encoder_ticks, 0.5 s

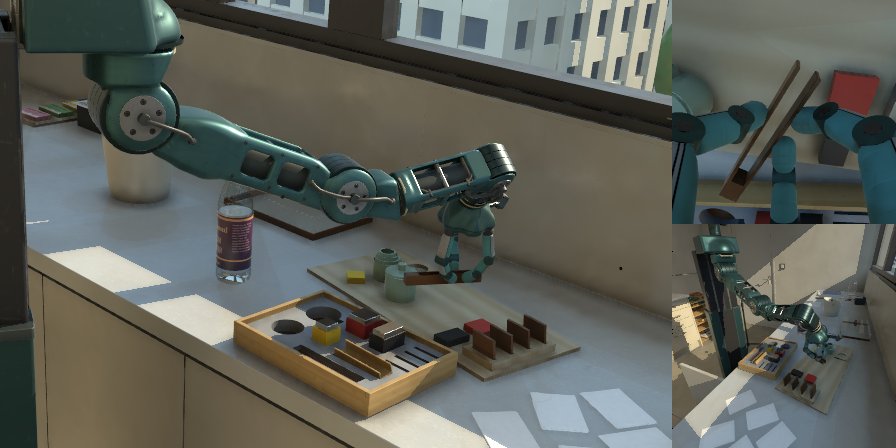R joints -4 61 40 44 -90 105, 670 127 965, 2 9 -100, -12 -99 -9, 18, tips 0 -22 153, 13 7 150, -13 8 150. Torso joints 675. Base. Camera -145 -1353 1663, 34 87 -35, 94 -34 7
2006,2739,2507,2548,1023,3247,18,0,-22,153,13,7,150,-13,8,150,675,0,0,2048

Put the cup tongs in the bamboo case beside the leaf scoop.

2006,2737,2494,2548,1034,3237,3,0,-10,148,13,2,149,-13,2,149,695,0,0,2048
